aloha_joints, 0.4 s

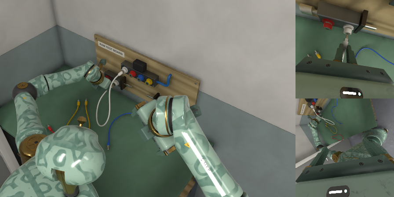R joints 145 29 -66 96 -82 110 -127, 329 -29 1326, 12 52 -85, 4 -86 -51, 110. L joints 94 81 -87 87 -123 68 8, 557 578 913, 48 15 -86, 28 -96 0, 12. Torso joints 248. Base. Camera 8 -418 1943, 45 55 -70, 79 -61 2
[1.637, 1.420, -1.514, 1.516, -2.140, 1.180, 0.135, 0.11, 2.534, 0.505, -1.157, 1.680, -1.433, 1.928, -2.212, 1.00, 0.248, 0.000, 0.000, 0.000]

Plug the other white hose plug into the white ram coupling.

[1.636, 1.386, -1.510, 1.463, -2.129, 1.179, 0.112, 0.00, 2.533, 0.504, -1.159, 1.678, -1.434, 1.928, -2.214, 1.00, 0.248, 0.000, 0.000, 0.000]
